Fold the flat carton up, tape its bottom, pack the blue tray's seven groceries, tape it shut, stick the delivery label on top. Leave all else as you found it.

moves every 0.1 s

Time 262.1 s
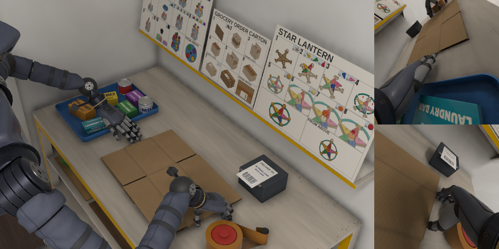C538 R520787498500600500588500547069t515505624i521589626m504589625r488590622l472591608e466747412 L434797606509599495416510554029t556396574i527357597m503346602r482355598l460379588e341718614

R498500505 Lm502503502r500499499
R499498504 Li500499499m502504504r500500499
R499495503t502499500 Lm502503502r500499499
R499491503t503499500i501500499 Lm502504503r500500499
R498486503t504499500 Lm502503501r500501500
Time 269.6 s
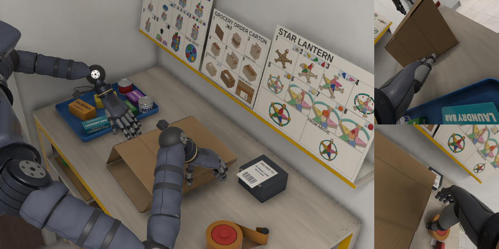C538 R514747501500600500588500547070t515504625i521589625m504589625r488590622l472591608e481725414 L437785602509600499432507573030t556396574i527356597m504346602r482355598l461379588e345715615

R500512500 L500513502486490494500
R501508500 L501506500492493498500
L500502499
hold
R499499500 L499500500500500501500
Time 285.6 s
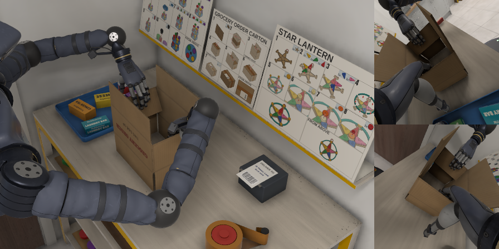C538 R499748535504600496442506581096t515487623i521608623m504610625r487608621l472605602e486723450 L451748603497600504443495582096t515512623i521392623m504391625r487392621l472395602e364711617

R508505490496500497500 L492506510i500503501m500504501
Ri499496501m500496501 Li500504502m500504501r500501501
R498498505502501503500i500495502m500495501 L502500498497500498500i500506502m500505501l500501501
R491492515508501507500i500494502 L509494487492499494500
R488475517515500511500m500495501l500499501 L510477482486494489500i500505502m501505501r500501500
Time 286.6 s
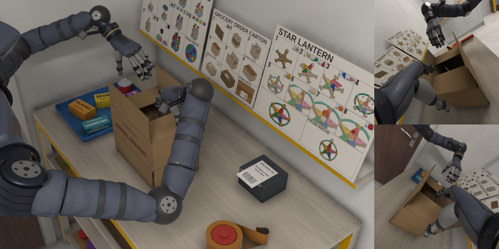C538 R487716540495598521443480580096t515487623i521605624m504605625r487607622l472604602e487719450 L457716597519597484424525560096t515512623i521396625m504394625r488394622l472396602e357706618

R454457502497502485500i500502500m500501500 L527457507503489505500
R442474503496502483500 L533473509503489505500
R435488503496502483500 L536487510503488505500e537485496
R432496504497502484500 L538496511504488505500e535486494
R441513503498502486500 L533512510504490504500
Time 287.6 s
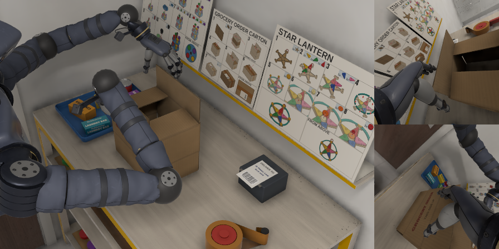C538 R447724542533594512445509583096t515487623i521606624m504606625r487607622l472604602e487713461 L480722604509599496408510539096t515512623i521394624m504394625r488394622l472396602e380702615

hold
hold
R504500504 L495500497
R510500508500501501500 L490500493500501500500
R516500513499501503500 L483499489501501502500
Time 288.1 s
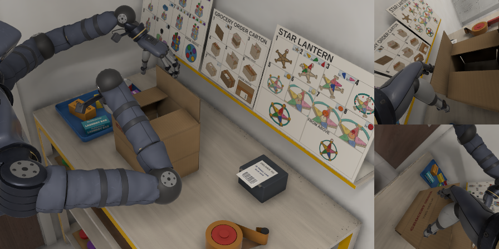C538 R450724544532594512445508583096t515487623i521606624m504606625r487607622l472604602e486713461 L477722602509600496409510539096t515512623i521394624m504394625r488394622l472396602e378703616

R521500517497501505500 L477498485501501504500
R526501519496501506500 L474501483502500505500
R530504520495500507500 L474505482502500506500e483495504
R531508521494501508500l496501500 L477511483502501506500
R531512521494502507500r497500500 L481516484502502506500i504503501
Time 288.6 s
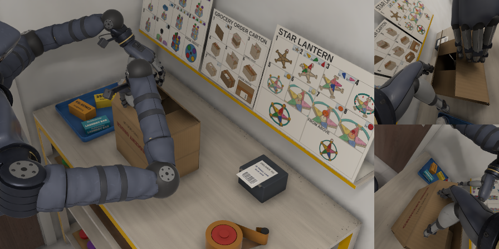C538 R463726554519598504443508582096t515487623i521606624m505606625r493607621l472605602e485712465 L464724595500600501408500538096t515512623i516390622m504394625r488394622l472396602e370701618

R529516519495502506500r494501500l499500500 L486521485502502506500i504505502
R524518516495502505500r493500500l501500500 L490522486502502506500i505506503
R519518512496502504500 L493520488501502506500i505507503
R514515508497502503500r499500500 L495516491i506506503
R508510504m497499501r501500500 L498511495500502503500
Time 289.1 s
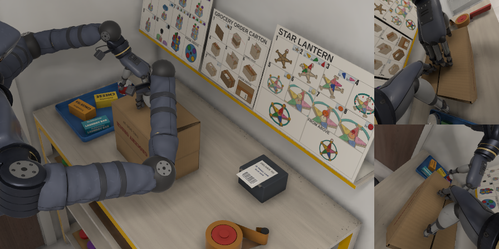C538 R472732560510599498444507582096t515488623i521606624m505607625r486607621l472605602e483713471 L459732589494600503408493539096t515512623i523396625m503392624r488394622l472396602e367703618

Li503502501m502502501
Rm497498501 L500504499
Li500498499
Lm502503501
Li499497499
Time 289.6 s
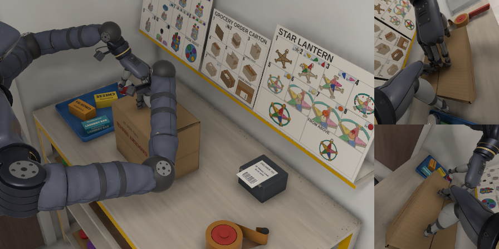C538 R472733560510599498444507582096t515488623i521606624m503607625r487607621l472605602e483713471 L459732589493600503408493539096t515512623i524397625m503393625r488394622l472396602e368703618

R501502500m499498501 Li498497499m502503502
R494495494500500497500 L503496504500500500500
R484485487502500494500 L506487509499500498500i498499500
R471475478504500492500 L512478514498500497500
R462467471505500491500m501498501 L519471518498500496500m500502500
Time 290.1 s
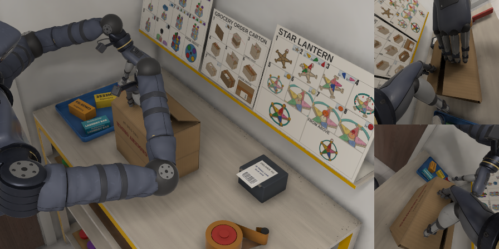C538 R464725554519598503445508583096t515488623i521606624m502605626r487607621l472605602e485712467 L463725593497600501408497540096t515512623i521394624m505395627r488394622l472396602e369702618

R472462468503500494500m501499500 L519465516498501496500m499500499
R490463467500500499500m501501499 L515461512499500496500m499499499
R504481458498500502500 L509465506499500498500m499498499
R511504447497500504500 L504472502e509485499
R517519442496500505500m501501500 L501483499
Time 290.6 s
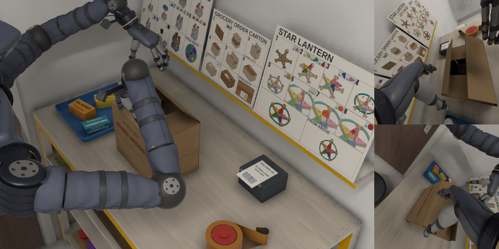C538 R462716532519598503445508583096t515488623i521606624m503606625r487607621l472605602e489710454 L469708598502600498408502540096t515512623i521396625m505394625r488394622l472396602e376696617

R522524443497500505500 L500493499
R527528447497499505500
R531530451497499505500
R535531454498499505500
R537531457498500504500
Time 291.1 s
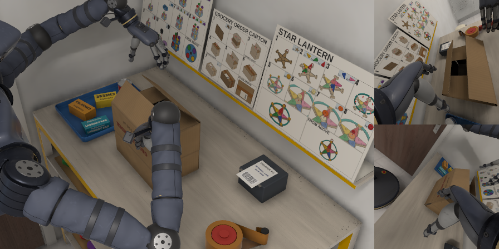C538 R477731504510600499443506582096t515488623i521606624m504607625r487607621l472605602e486720422 L469707598502600499408502540096t515512623i521396625m505394625r488394622l472396602e377695617

R539532460498500504500 L500500499
R541532462499500504500
R543533465500500503500
R545534468500500502500
R547534472500499502500
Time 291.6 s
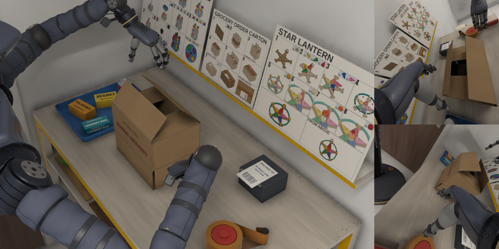C538 R500749485503600499442503582096t515488623i521606624m504607625r487607621l472605602e478723404 L469707598502600499408502540096t515512623i521396625m505394625r488394622l472396602e377695617

R548534474500500502500e499501499
R549535477500500502500e503501506
R549534479
R542529484500500500500
R533522488501500500500
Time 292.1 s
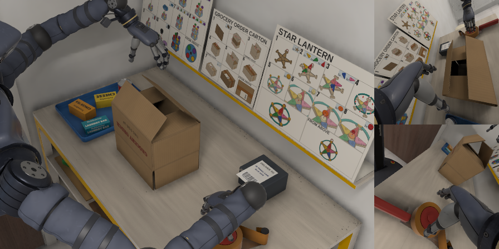C538 R525767473500600500443500582096t515488623i521606624m504607625r487607621l472605602e480725408 L469707598502600499408502540096t515512623i521396625m505394625r488394622l472396602e377695617

R519513493
hold
hold
hold
hold
Rt500499500i500502499
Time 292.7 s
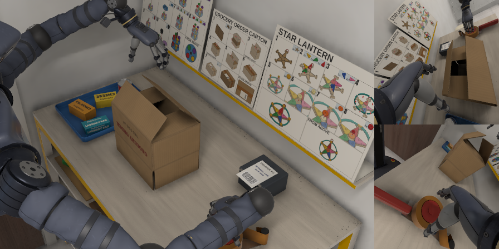C538 R528769472500600500442500582096t515488623i521606624m504607625r487607621l472605602e481725411 L469707598502600499408502540096t515512623i521396625m505394625r488394622l472396602e377695617

Rt500492496i500510495m500506497r501502499
Rt499484491i500518489m500513492r501510495l499505496
Rt501480487i500522484m500520486r500516490l499511491
Rt500484488i500518487m500515489r500517488l498515488
Rt501490491i500510490m500511491r500511491l498516485
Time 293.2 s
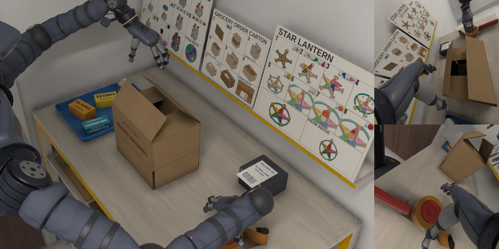C538 R528769472500600500442500582096t515466610i521627610m504626612r487624611l471615594e481725411 L469707598502600499408502540096t515512623i521396625m505394625r488394622l472396602e377695617

Ri500504495m500506495r500507493
Rt497499498r500505495
Rt499500499l499504495
R500503500t500504504i500493506m500493505r500494506l501495506
R500512501t502512509i500488510m500488510r500489509
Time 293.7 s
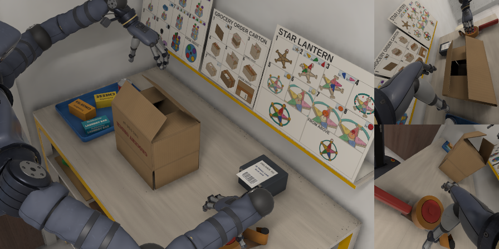C538 R528770472500600500442500582096t514466608i521627610m504627611r487627608l471619590e481725411 L469707598502600499408502540096t515512623i521396625m505394625r488394622l472396602e377695617

R499521501t501511509i500488510m500488510r500488509
R499525500499501500500t501510507i500494504r500494504l500495504
R500523500t500506504i500495503m500495503r500496503
R500519500500500500500t500501501i500495502m500498500
R500513500t500492495i500499501m500498501r500500501
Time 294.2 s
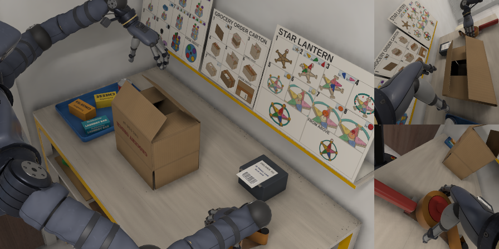C538 R528781473500600500443500582096t515478617i521614619m504616619r488617616l472610598e479729413 L469707598502600499408502540096t515512623i521396625m505394625r488394622l472396602e377695617

R500507500t500498499i500499501r500499501
Rt500502501
Rt500503502
Rt500506503i501494504m500494504r500493504l500498502
Rt500511506i500488506m500488505r500487505l500491506
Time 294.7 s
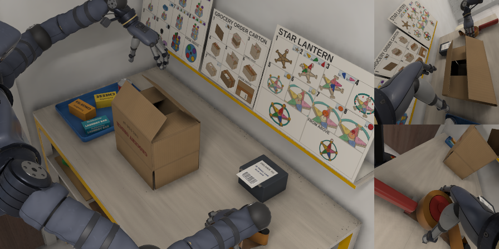C538 R528782473500600500443500582096t515478618i521614620m504613622r488613618l472609599e479730414 L469707598502600499408502540096t515512623i521396625m505394625r488394622l472396602e377695617

Rt500511506i500495503m500488505r500487504l500488507
Ri500500499m500488502r500489502
Rt501499498m500498501r500493501l500497501
Rt500523507i500485506m500494501r500498500l500502499
Rt500540507i499478507m500489501r500496501
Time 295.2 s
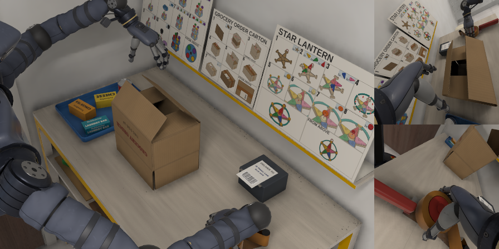C538 R528782473500600500443500582096t515482620i521611622m504604625r488601621l472600605e479729414 L469707598502600499408502540096t515512623i521396625m505394625r488394622l472396602e377695617

Rt500552505i499473507m500486501
Rr500496501
Rt501547503i499472506m501484500r501492501
hold
Rt500545503
Rt499544503i498471507m501481501r501491501
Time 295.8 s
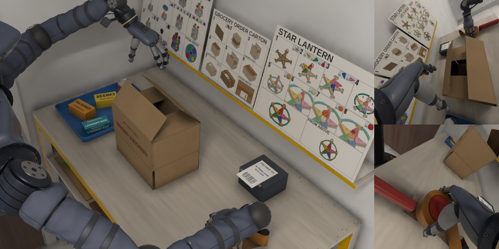C538 R528782473500600500443500582096t516487622i522612621m504606625r487602621l472601604e479729413 L469707598502600499408502540096t515512623i521396625m505394625r488394622l472396602e377695617

R499502500500502500500
R497501501500509500500
R493501502500517501500t497544503r502490502
R490500503500526500500
R487500504500532500500
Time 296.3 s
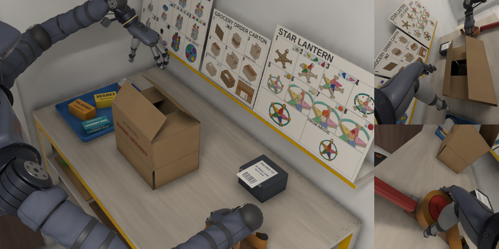C538 R526782474500600499463501593096t515487622i522612621m504606625r487602621l472601604e475731406 L469708598501600499408502540096t515512623i521396625m505394625r488394622l472396602e377695617

R487500505501535500500e480498464
R487500505501536500500
R487500505500536500500
R487500506500535500500
R488500506500535500500
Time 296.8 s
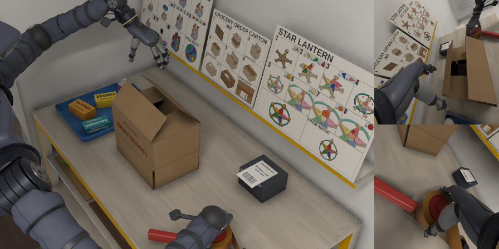C538 R519782476500600499528501596096t514487622i522612621m504607625r487603622l472601604e466729390 L469707598502600499408502540096t515512623i521396625m505394625r488394622l472396602e377695617

R488500506500535500500
R488500506501535500500t500542503i497469507r502490502
R489500506501535500500
R490500506500535500500
R490500506500535500500
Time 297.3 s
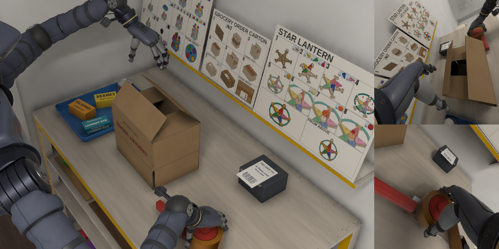C538 R513782479500600500580500560096t514487622i522612621m504607625r487603622l472601604e461735390 L469707598501600499408502540096t515512623i521396625m505394625r488394622l472396602e377695617

R490500505500536500500
R491500505500534500500
R492500504500528500500
R494500503500521500500
R497500502500511500500
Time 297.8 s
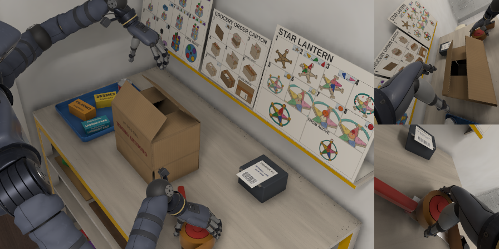C538 R509782481500600500600500509096t514487622i522612621m504607625r487603622l472601604e459748402 L469707598502600499408502540096t515512623i521396625m505394625r488394622l472396602e377695617

hold
Rt501541503i496469507m501480501r502491501
hold
Rt500530504i497477506m501485501r502493501 L500499498t500491501i500504501m499504500r500504500l500503502
Rt499510503i499492503m500495501r501498501 L502494487501499501500t500484501i500512501m499512500r500511500l500509505
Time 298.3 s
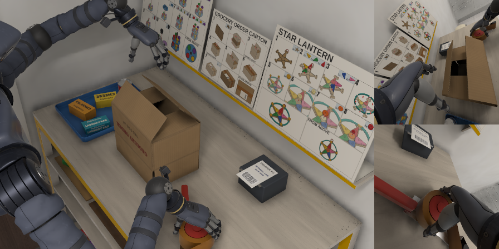C538 R509782481500600500600500507096t516487622i521612621m504606625r487602622l472601604e459748404 L469707597502600499408502540096t515511623i521397625m504395625r488395622l472396602e377695617

R499497500t499500500i501500500m500501500r500501500 L505488473502499502500t500485501m500512500r500511500l500508504
R500485499t499499500i500501499m500502499r500502500l500502499 L508482457502499503500t500487500i500507499m500512500r500511500l500509504
R502471499500499500500t499500500i500502498m500503498r500503500l500504498 L510479446502498504500t500487500i500507499m500512500r500511500l500509503
R505463498498489506500t499497499i500505497m500505497r500505499l500505497 L510479441501497503500t500487500i500510500m500512500r500511500l500509502
R510462498498479511500t500492496i500509494m500510494r500511495l500510493 L511483441500497502500t500493500i500511500m500512500r500511500l500509501e532482485
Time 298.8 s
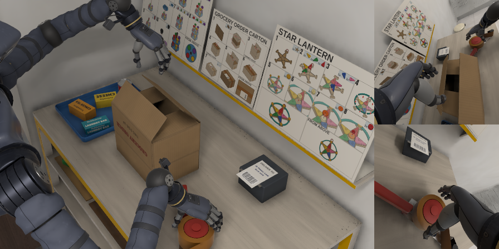C538 R509771481497600499599504513096t515484621i522615619m504610623r487606622l472604602e463745404 L473698574496600502407496537059t515488624i521413626m504414625r488413622l472411609e390689612

R514468498499472513500t500487492i499514489m500515489r500516490l498518485 L512490440499497502500t500496500i500511500m500505500r500510500l500507500e533483482
R514474497500469513500t500482487i499513489m500517487r501518487 L513497440499496501500t500498500i500504500m500505500r500505500l500506500
R514476496504468511500t497487489m500513490 L515510443497494500500t500501500i500500499m500501500r500504500l500505500
R515475496509468509500t500492492r500509493l499505495 L518521448495493499500t500491499i500504499m500504499
R514475496513469505500r500506495l499504495 L519531453494493499500t500499500i500503500m500502500
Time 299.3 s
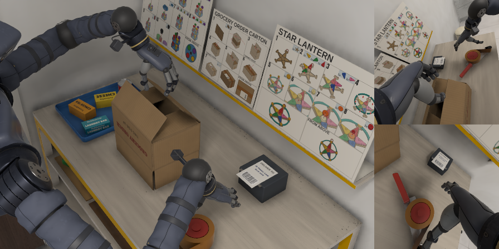C538 R516756479477597495574520565096t513464608i521630607m504630609r488627608l470622587e471733401 L480700543495600497404496528047t515483624i521422625m504422625r488422622l472421609e407685602

R514475495517470501500t501499498 L519536456494493499500t500490499i500506500m500503500
R514475494521473497500t501500499 L519540457493492499500t500503500i500500501m500501500
R514474493524477493500e497500495 L519541458492491498500i500499500e519521482
R513475492526482488500e489510494 L518543460492490499500
R512476492527486484500 L517544463492490499500
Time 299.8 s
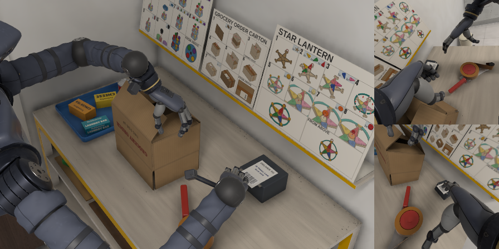C538 R524742477483596524535483592096t515464606i521630607m504630609r488631604l470624585e469733398 L491722519498599484401500513042t515482624i521424625m504424625r488423622l472421609e419696591

R511477493527491481500 L516547464491490499500
R510479494526495480500 L516548465491489500500
R508483494522498483500 L514550468492489500500
R506488496516500487500 L513552472492491500500
R503494499508500492500 L509556480494494500500e499534482
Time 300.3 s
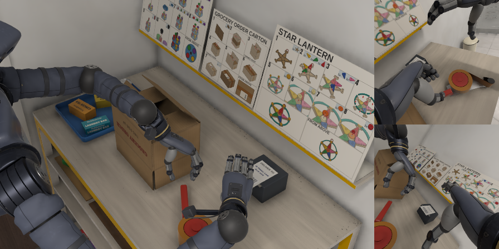C538 R530731475509578562514438577096t515464606i521630607m504630609r488631604l470624585e461743398 L499748500502595468400500494043t515482624i521424625m504424625r488423622l472421609e424714578

L505557489497496499500e495531487
R500500501500500500500 L502550496e494525492
L500538500500499500500
L499520501
hold
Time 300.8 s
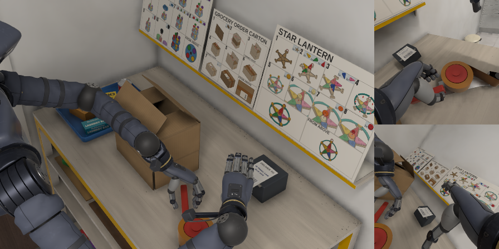C538 R531731475511577563513436576096t515464606i521630607m504630609r488631604l470624585e461744399 L501771497503594466400500490043t515482624i521424625m504424625r488423622l472421609e422726574

hold
hold
hold
hold
L502514502500502500500
L503527503500504500500
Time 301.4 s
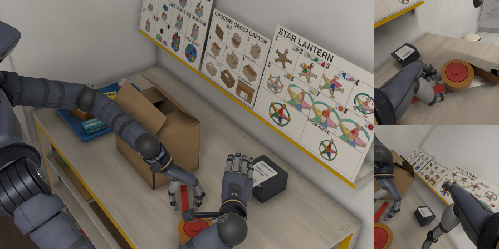C538 R531731475511577563513436576096t515464606i521630607m504630609r488631604l470624585e461744399 L501775498502594466400500492043t515482624i521424625m504424625r488423622l472421609e422727573

L501529502
L500522501
L500512500
hold
L499503500
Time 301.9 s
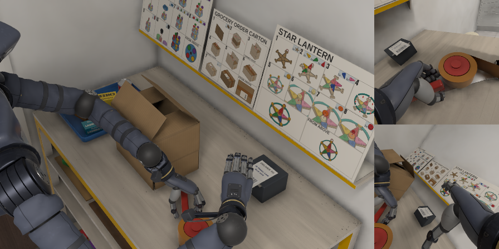C538 R530730475511577563513436576096t515464606i521630607m504630609r488631604l470624585e461744399 L501782498502594466400500494043t515482624i521424625m504424625r488423622l472421609e420731572

Lt500496500i500504500m500503500r500505500l500505500
Lt500489500i500512500m500511500r500513500l500513500
Lt500489500l500513500
Lt500490500i500512500m500511500r500513500l500513500
Lt500491500i500505500m500510500r500506500l500505500
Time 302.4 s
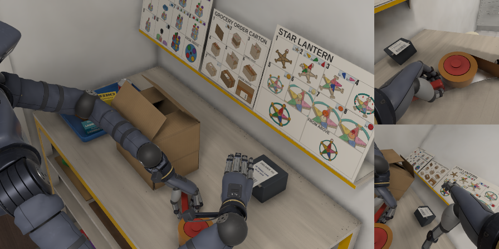C538 R531731475511577563513436576096t515464606i521630607m504630609r488631604l470624585e461744399 L501783498502594466400500494020t515472624i521437626m504436625r488437622l472436609e420732572

Lt500503500i500505500m500504500r500506500l500505500
Lt500500499i500501500m500499500r500502499l500504500
Lt501484495i500509497m500502498r500504499
Lt503468488i499516494m500507497r500506498
Lt505459481i499521490m501510495r501507498l501502500
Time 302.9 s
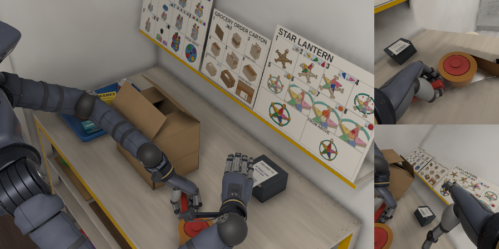C538 R531731475511577563513436576096t515464606i521630607m504630609r488631604l470624585e461744399 L501783498502594466400500494017t516471624i521440625m504439624r487440622l472440609e420732572

Li499520491m501509496r501507497l501503499
Lt504460481i499522490m501510496r501507497
hold
L500499500l500501500
hold
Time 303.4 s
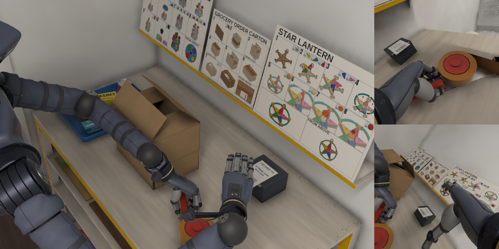C538 R531731475511577563513436576096t515464606i521630607m504630609r488631604l470624585e461744399 L501783498502594466400500494016t518471624i526441625m505441624r488441621l473442609e420732572

L500497500500501500500
L504491500504505499500
L508483501509509499500
L510475502515514499500e519467496
L510469505518517498500e520461496
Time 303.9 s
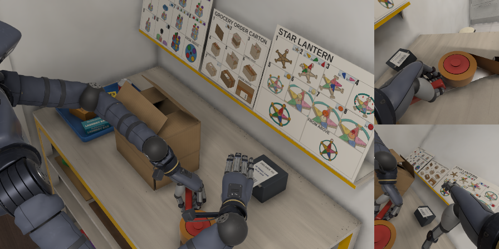C538 R531731475511577563513436576096t515464606i521630607m504630609r488631604l470624585e461744399 L505775499498598482400500510016t518471624i526440625m505441624r488442621l473442609e425724571

L504467509519519497500
L495468513519519495500i494522490r501505498l501502500
L486470513519519494500
L481472512519518493500
L479474508518519491500t500462481i498525489
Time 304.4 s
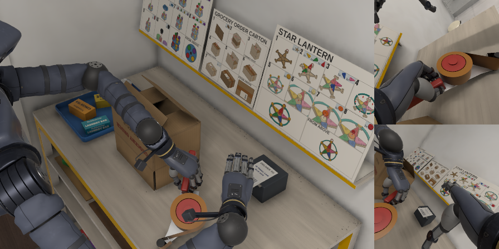C538 R531731475510577563513436576096t515464606i521630607m504630609r488631604l470624585e461744399 L500760507509598517410501544015t519469624i521438626m504440625r488442621l474444609e428707575

L478476502517519490500t499463482l499501500
L477478495517519490500e500475506
L478480488516518489500e502475501
L479482478515518487500t498464482i504527488m501510495r500501500l499499500
L479483470514519486500
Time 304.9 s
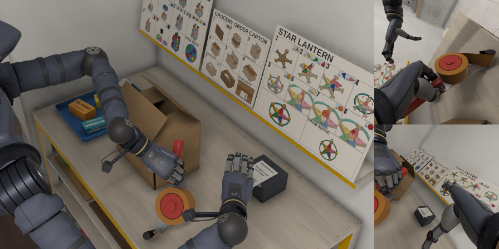C538 R531731475510577563513436576096t515464606i521630607m504630609r488631604l470624585e461744399 L490748501540584537431501572015t519468623i518437626m504440625r488444621l473444609e429694577

L478486469513519486500t497464483
L476485471511518485500
L477473477509515486500t498464483r500505498l501501500
L481459484506512489500e500471497
L493447497504508491500t498464483i499525489e494463506
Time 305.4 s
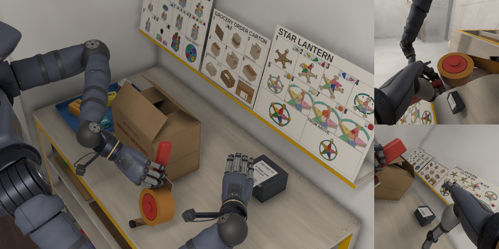C538 R531731475510577563513436576096t515464606i521630607m504630609r488631604l470624585e461744399 L480733489569564535454500589016t516469624i520438626m505440625r488441621l473442609e431685572

L506442511502504493500e487463515
L518443522501500494500e483466520
L524447529500498495500i493519491m499508497r501505498l500503499
L527447531499497495500t500461482i492514493m499505498r501504499
L527447530499497495500t501462483
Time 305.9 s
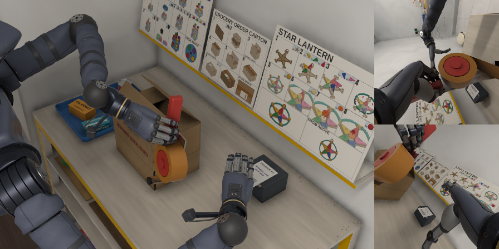C538 R531731475510577563513436576096t515464606i521630607m504630609r488631604l470624585e461744399 L491703502575555537453504588016t514471624i520440625m504441624r488441622l472442609e423669581

L525447530500497494500t502463484
L523447531500497493500t502462483i501521491m501509496r500505498l502502499e482479511
L520447532500496493500t503461482i501523490e482479510
L516446532500496492500l502503499e482482510
L509445533500496490500t502460481l501503499e481486511
